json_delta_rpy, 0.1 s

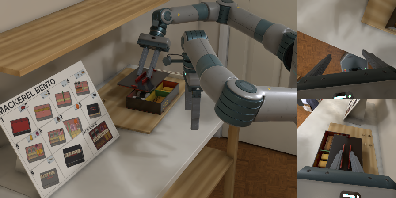R 649 -324 105, 34 57 -75, 88 -47 4, 32. L 516 83 124, 0 0 -100, 0 -100 0, 128. Base. Camera 754 1481 880, -6 -90 -44, -100 7 0

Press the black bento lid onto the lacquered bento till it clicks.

{"right": {"position": {"x": -0.3, "y": 0.6, "z": -1.3}, "grip": 0.00}}
